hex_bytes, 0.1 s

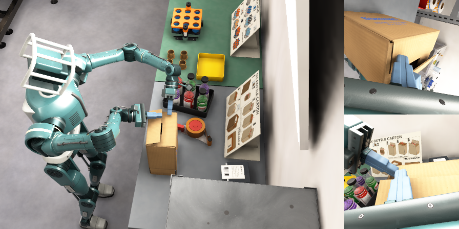R -91 1523 1099, 97 20 13, 13 -1 -99, 0. L -43 1542 1130, -10 67 -74, -10 -74 -66, 0. Base. Camera 2703, -2 81 59, 100 2 0

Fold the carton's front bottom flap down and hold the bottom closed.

7B9803836800800800FF9800800800800800800FD7800800800
